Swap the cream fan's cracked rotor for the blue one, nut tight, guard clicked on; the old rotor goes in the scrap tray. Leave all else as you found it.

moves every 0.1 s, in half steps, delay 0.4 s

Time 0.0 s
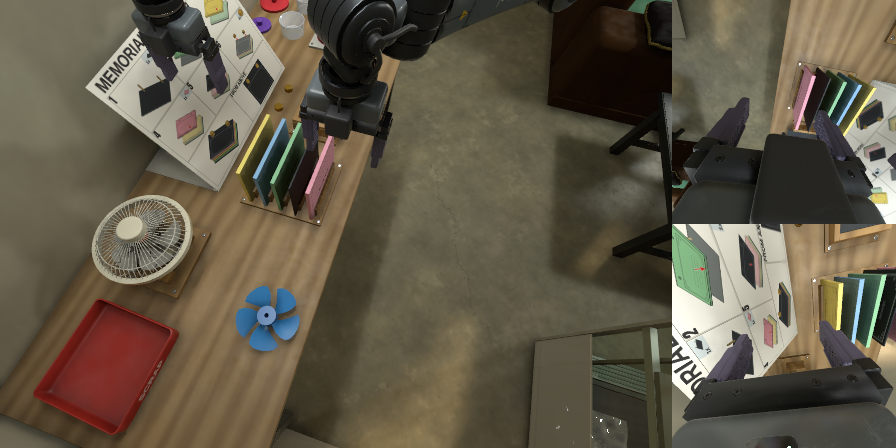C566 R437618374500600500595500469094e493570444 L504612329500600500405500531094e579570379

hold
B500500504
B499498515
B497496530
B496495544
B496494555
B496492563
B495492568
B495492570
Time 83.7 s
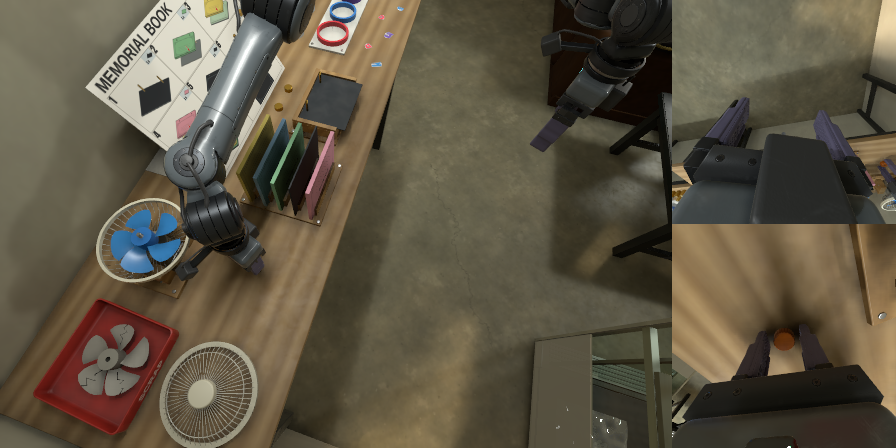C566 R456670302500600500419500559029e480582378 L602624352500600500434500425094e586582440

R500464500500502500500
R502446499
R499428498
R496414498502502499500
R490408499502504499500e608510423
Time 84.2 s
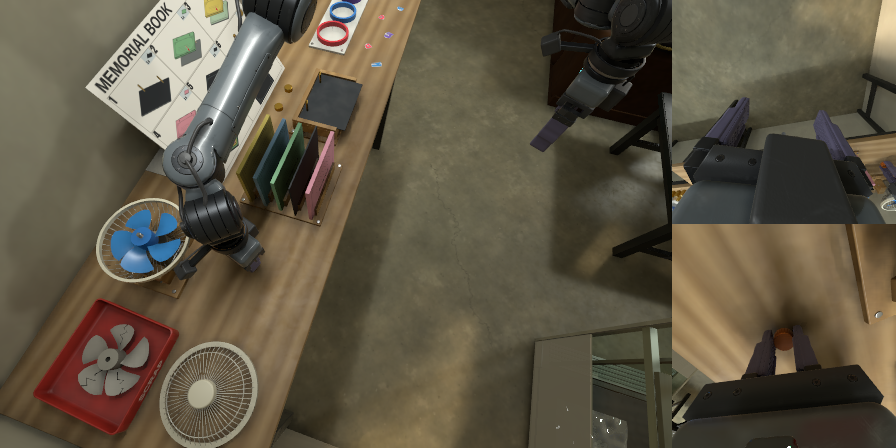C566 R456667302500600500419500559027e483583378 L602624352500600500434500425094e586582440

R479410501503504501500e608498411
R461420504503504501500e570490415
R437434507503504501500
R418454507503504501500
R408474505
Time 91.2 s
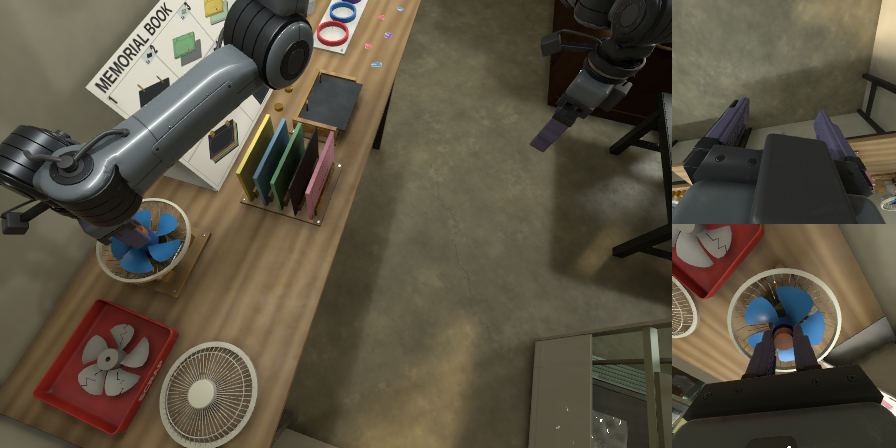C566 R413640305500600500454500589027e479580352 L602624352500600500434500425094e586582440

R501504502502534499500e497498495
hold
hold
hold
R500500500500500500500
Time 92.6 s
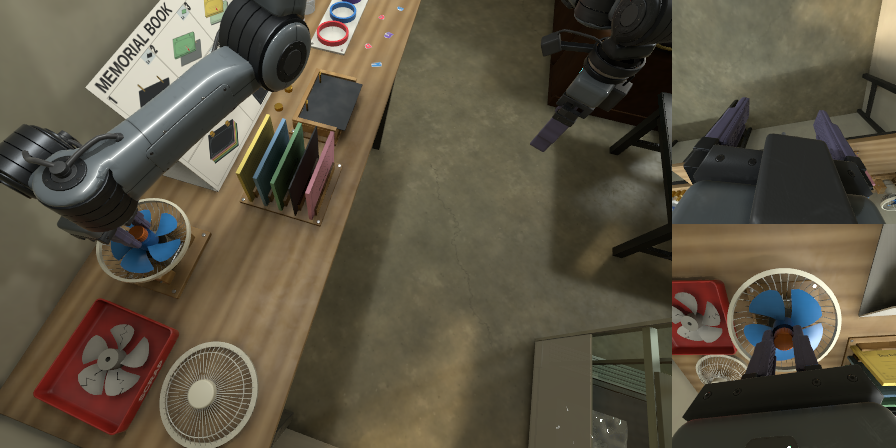C566 R413640305500600500520500598027e478579350 L602624352500600500434500425094e586582440

R500500500500482500500
R500502500500440500500
R503504501500408500500
R503502501500398500500
R500500500500396500500
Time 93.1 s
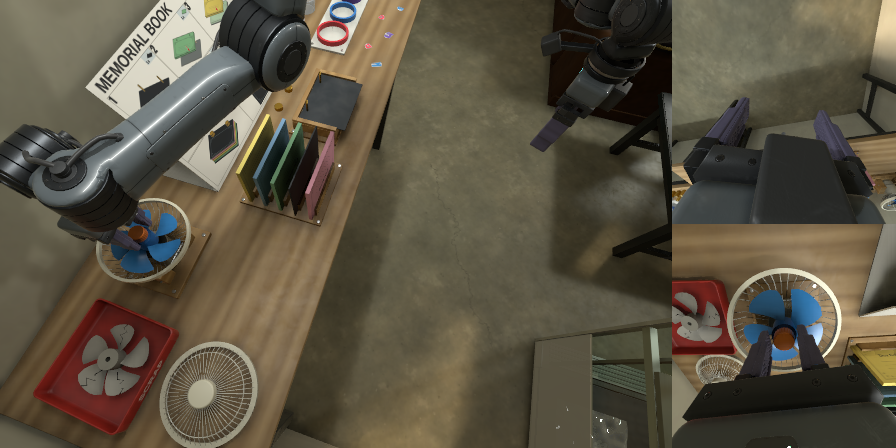C566 R413640305500600500514500599037e478579350 L602624352500600500434500425094e586582440

R500500500500396500500
R500500500498396501500
R503500501498396501500
R500500500500396500500
R500500500500396500500
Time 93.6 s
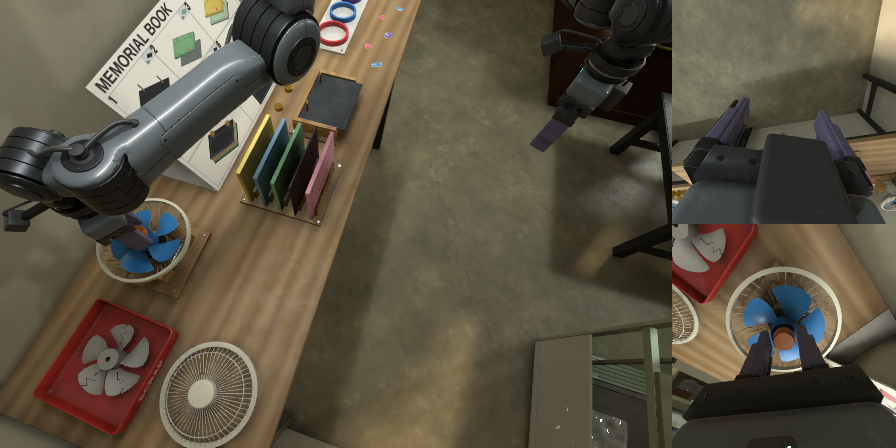C566 R414640305500600501427500568037e481581355 L602624352500600500434500425094e586582440

R500498500499396498500
R500500500499396498500
R500500500500398500500
R500500500498398501500
R500500500499396498500
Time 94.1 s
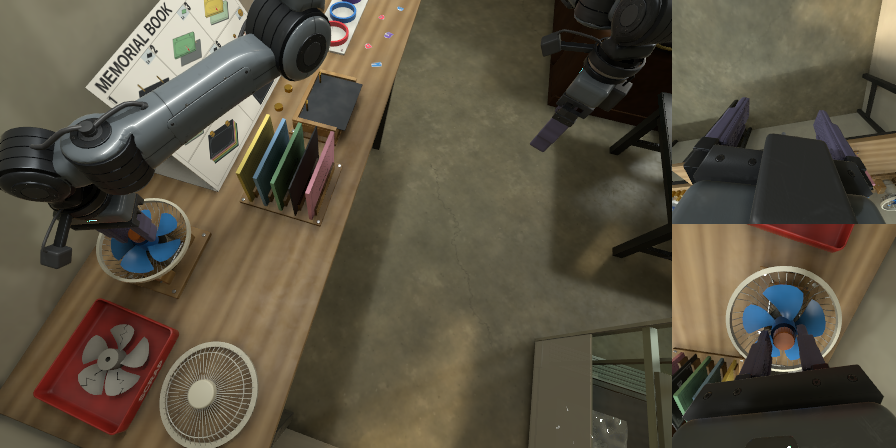C566 R414640305500600501404500474037e485583359 L602624352500600500434500425094e586582440

R500500500499396498500
R499498498500396500500
R500500500500396500500
R498500501500398500500
R500500500500396500500
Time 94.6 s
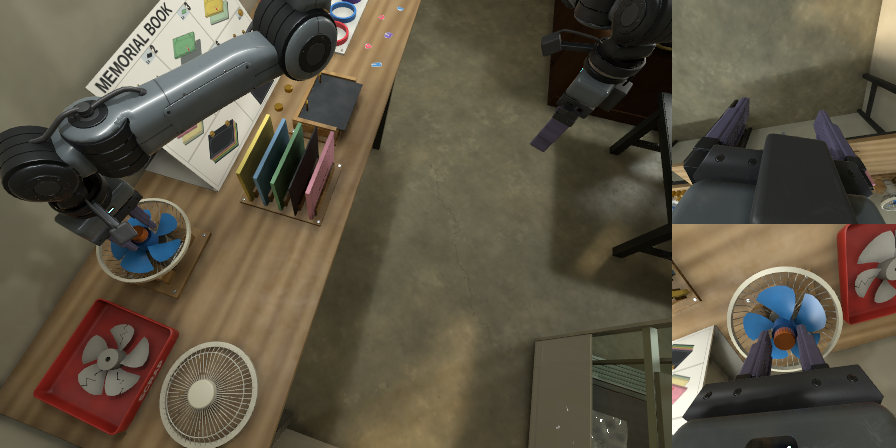C566 R414640305500600500471500404037e487583359 L602624352500600500434500425094e586582440

R500500500499396498500e490496487
R500500500499398498500
R500500500500396500500
R500500500500396500500
R500500500500396500500
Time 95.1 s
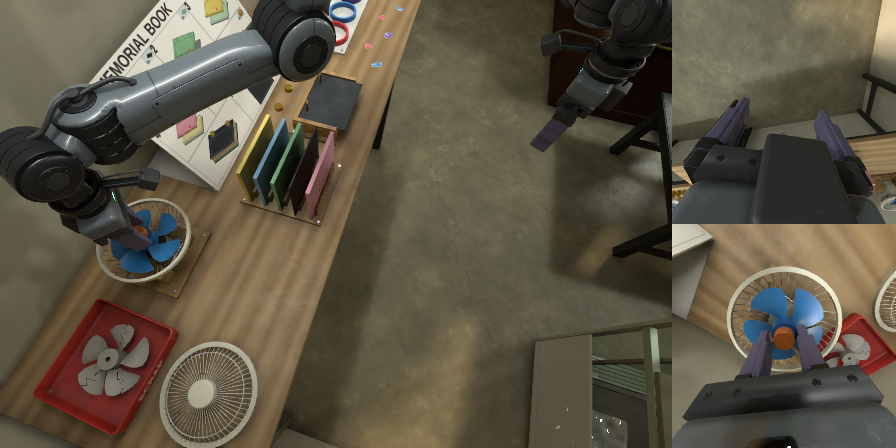C566 R414640306500600500566500425037e485582357 L602624352500600500434500425094e586582440

R500498500500396500500
R500500500500398500500e472490484
R500500500502398499500e473492486
R497498499502396499500e489494493
R502500499499396498500e498498497
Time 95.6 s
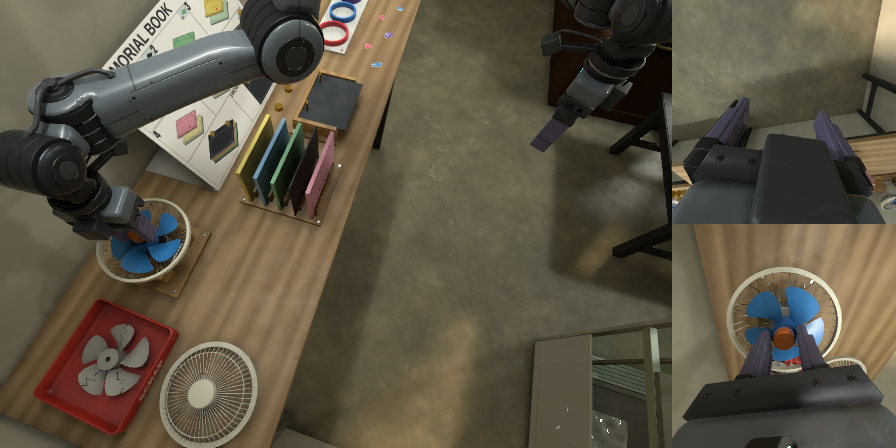C566 R414640305500600500599500517037e481581355 L602624352500600500434500425094e586582440

R503502501499396498500e499500498
R500500500500396500500e502500499
R499498498500396500500e503500501
R500500500500396500500e500500500
R501500502500396500500e500500500
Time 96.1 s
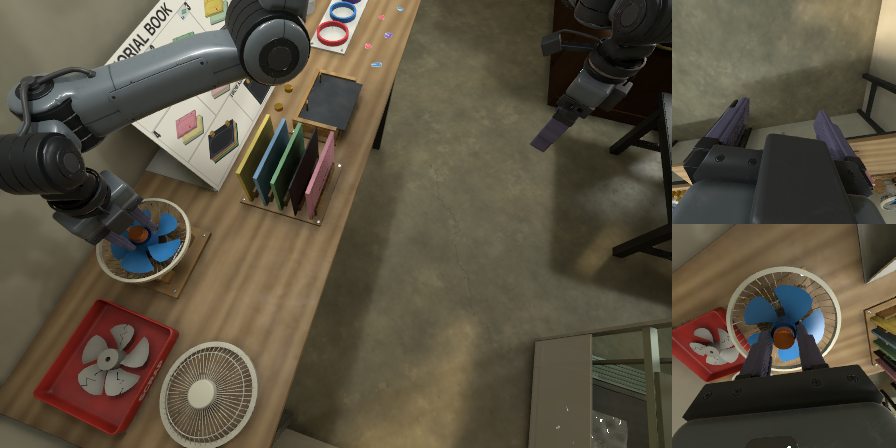C566 R414640306500600500539500592037e478580353 L602624352500600500434500425094e586582440

R500500500500394500500e503502501
R500500500500394500500e500500500
R500500500500396500500e492498498
R500498500500404500500e489496497
R500500500500422500500e492496498
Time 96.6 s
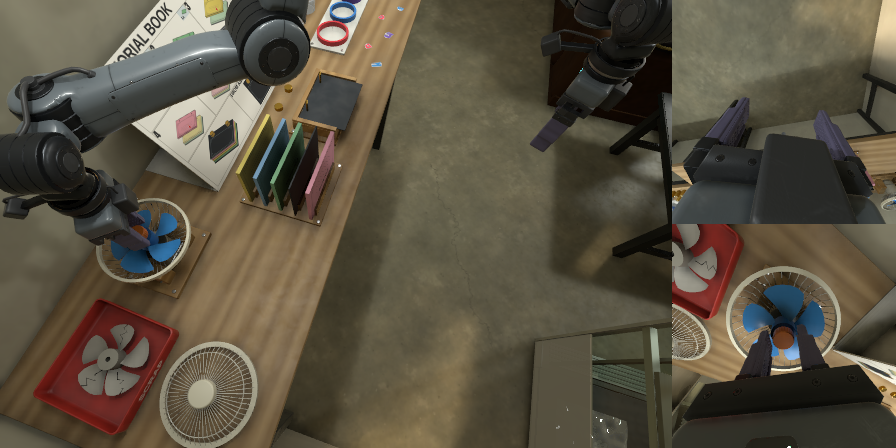C566 R414640305500600500442500582037e478580353 L602624352500600500434500425094e586582440

R500500500499446498500
R500500500499474498500e501500497
hold
hold
hold
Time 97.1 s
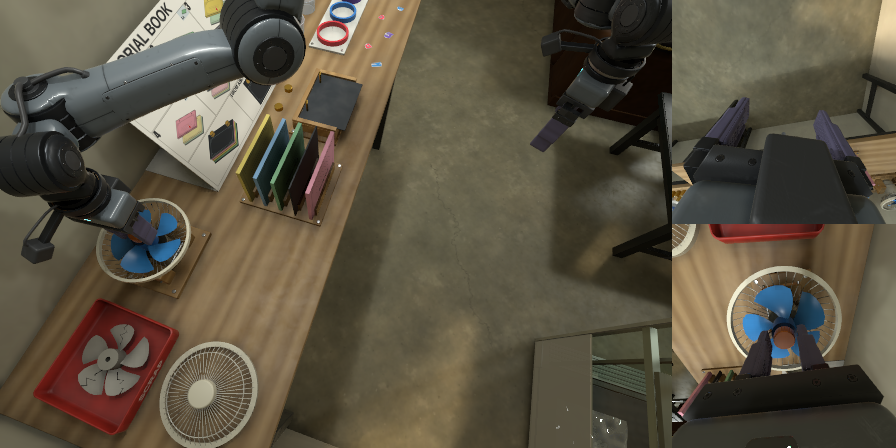C566 R414640306500600500401500515037e476579352 L602624352500600500434500425094e586582440

hold
R500500500500500500463
hold
hold
hold
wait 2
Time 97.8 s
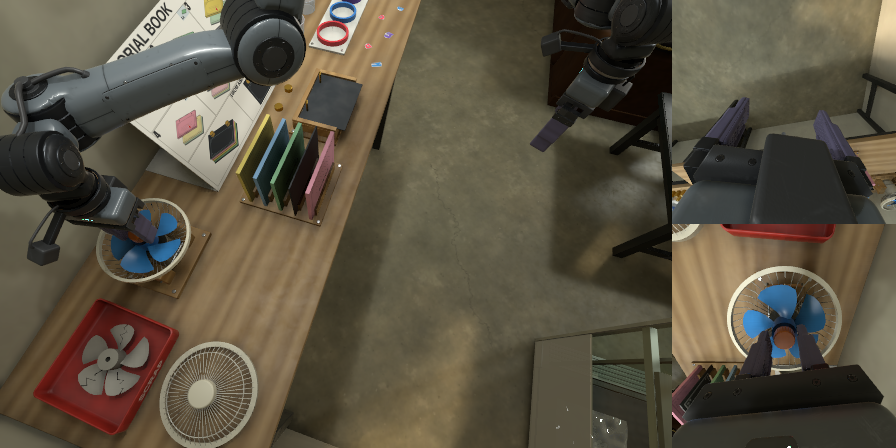C566 R414640305501600500401501512037e476579353 L602624352500600500434500425094e586582440

R500500500500516500500
R500500500500558500500
R500500500500592500500
R500500500500604500500
R500500500500606500500
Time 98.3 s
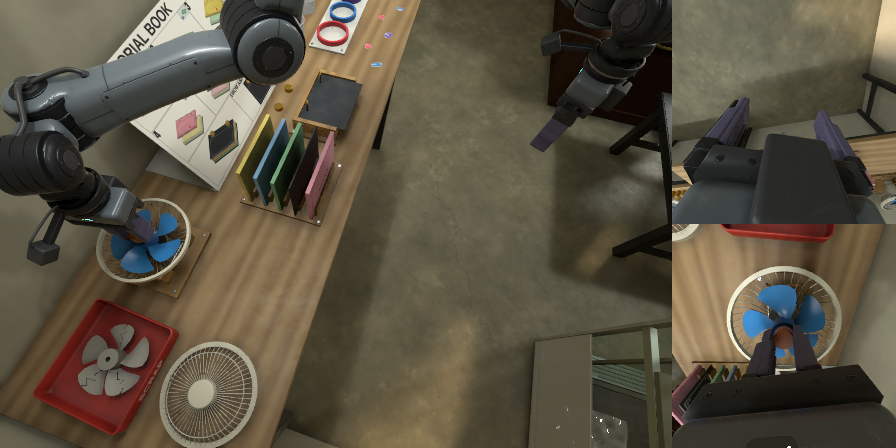C566 R414640305500600500401500514027e477579353 L602624352500600500434500425094e586582440

R500500500500604500500
R500500500500604500500
R500500500500604500500
R498500501500604500500
R498500501502604499500
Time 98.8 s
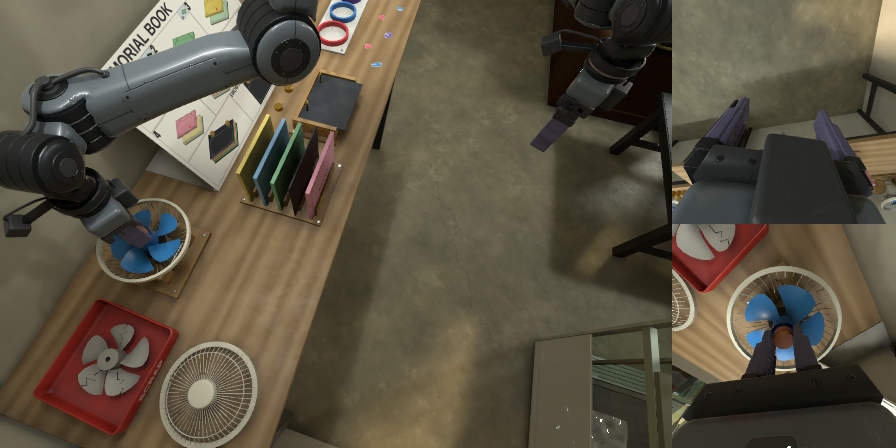C566 R414640305500600500458500591027e483582355 L602624352500600500434500425094e586582440

R498500501502604499500
R498500501500604500500
R498500501500604500500
R498500501502604499500
R498500501500604500500
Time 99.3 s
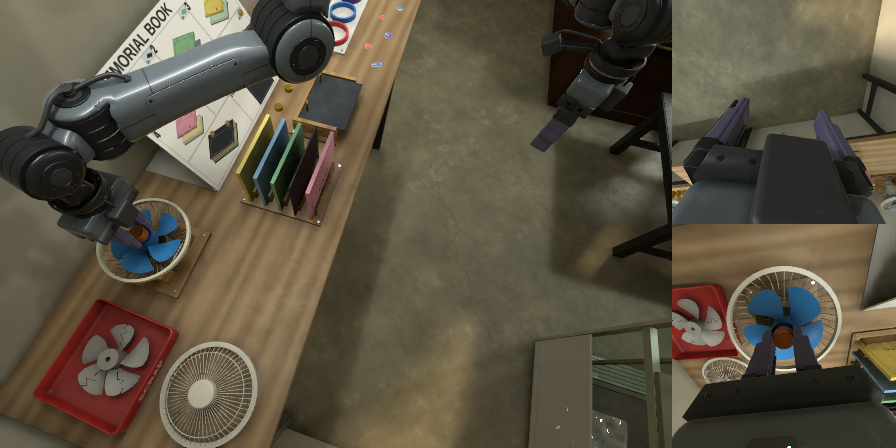C566 R414640305500600500546500589027e486583358 L602624352500600500434500425094e586582440

R498500501500604500500
R498500501502604499500
R499500503500604500500
R501500502500604500500
R501500502500604500500
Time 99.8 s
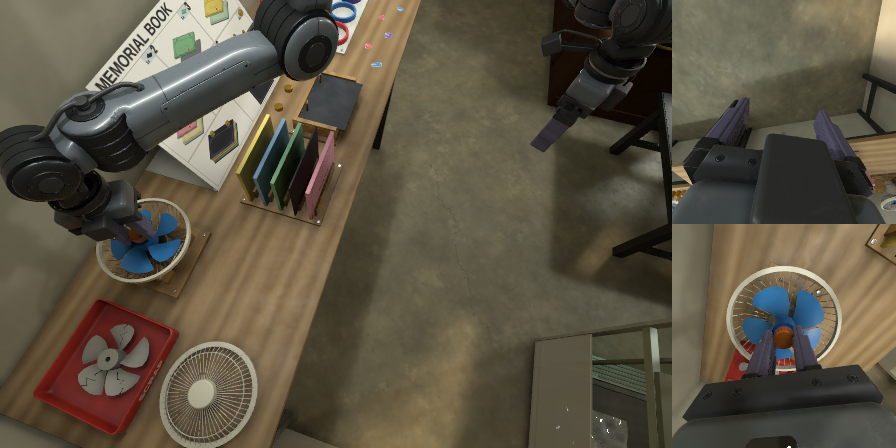C566 R414640305500600500600500508027e487583359 L602624352500600500434500425094e586582440

R501500502500604500500
R501500502500604500500
R501500502499602498500
R500500500499604498500
R500500500500604500500e481492479
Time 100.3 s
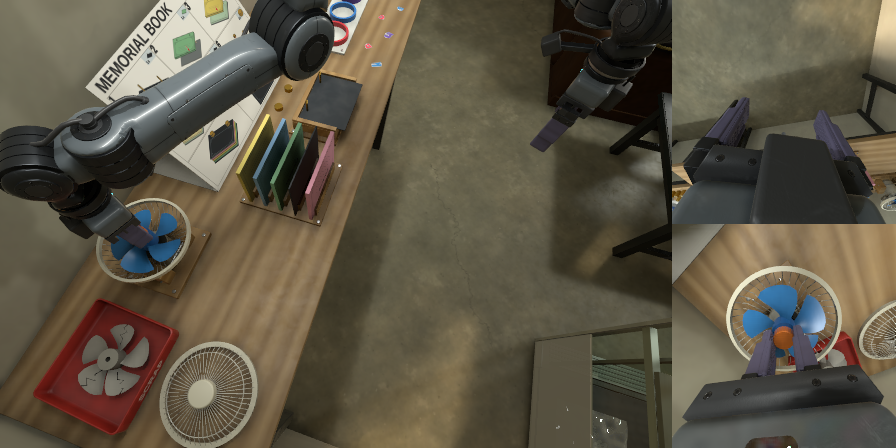C566 R414640305499600500559500419027e485582358 L602624351500600500434500425094e586582440

R500500500500604500500
R500500500500604500500
R500500500500604500500e490494483
R500500500500604500500e498498492
R500500500500604500500e502502499
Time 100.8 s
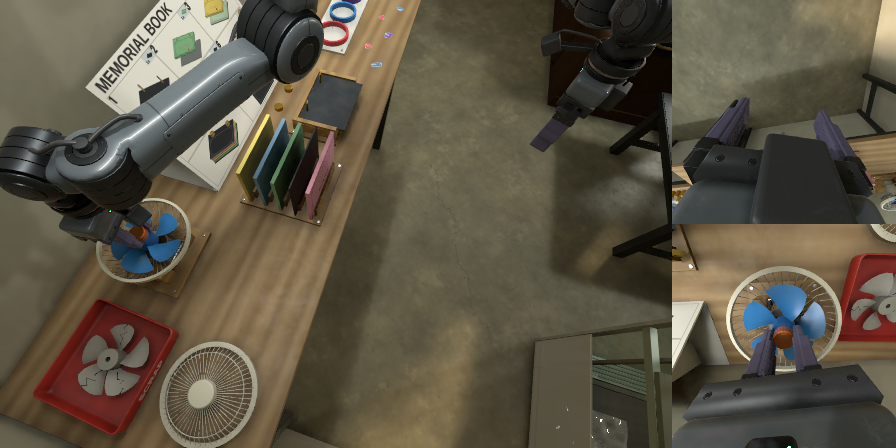C566 R414640305500600501463500407027e480581354 L602624352500600500434500425094e586582440

R500500500500604500500e500502500
R500500500500604500500e500502500
R500500500500604500500e502500499
R500500500500604500500e501500497
R500500500500604500500e502500499
